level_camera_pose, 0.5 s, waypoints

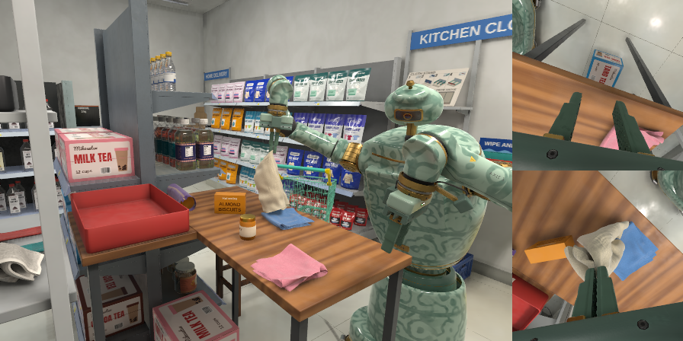R 61 143 1073, -9 99 -5, 100 9 -4, 2. L 295 276 611, -15 97 18, -73 2 -68, 40. Base. Camera 374, 0 20 98, 100 -2 0
R515536518491599495600509496002 L574569403485597518427502432040 B500500500

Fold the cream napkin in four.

R509536531491599495593507464004
